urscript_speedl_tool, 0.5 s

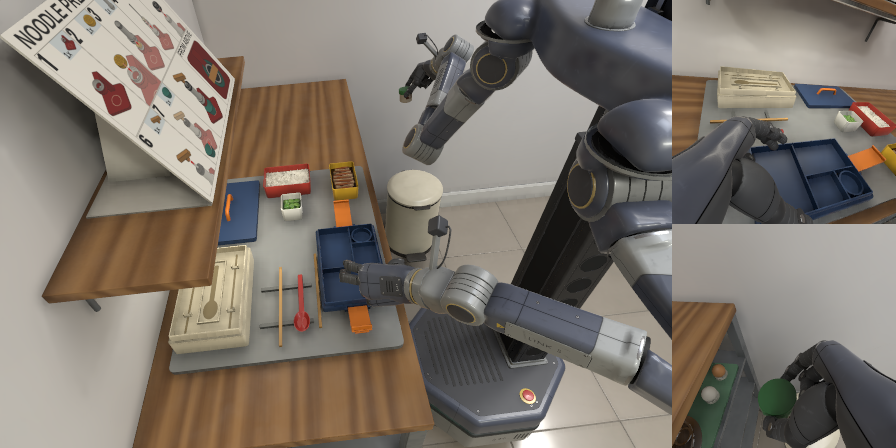R 208 651 1257, -58 82 -1, 12 10 99, 26, tips 16 18 125, 16 73 125, 6 45 63, -10 43 56, -22 42 51. L 42 615 483, -7 65 76, 100 0 9, 88, tips 15 5 125, 24 -98 126, 6 -98 126, -10 -40 66, -22 -39 59. Base. Camera 1534, -4 72 70, 100 5 0

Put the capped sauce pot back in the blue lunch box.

speedl(in_tool([0.150, -0.112, 0.048, 0.25, 0.09, -0.52]), a=5) # right
rq_move(227) # right
set_thumb([0.000, 0.000, 0.000]) # right
set_index([0.000, 0.000, 0.000]) # right
set_middle([0.000, 0.000, 0.000]) # right
set_ring([0.000, 0.000, 0.000]) # right
set_little([0.000, 0.000, 0.000]) # right
speedl(in_tool([0.001, 0.000, -0.001, 0.00, 0.00, 0.00]), a=5) # left
rq_move(21) # left
set_thumb([0.000, 0.000, 0.000]) # left
set_index([0.000, 0.000, 0.000]) # left
set_middle([0.000, 0.000, 0.000]) # left
set_ring([0.000, 0.000, 0.000]) # left
set_little([0.000, 0.000, 0.000]) # left
set_base([0.000, 0.000, 0.000])
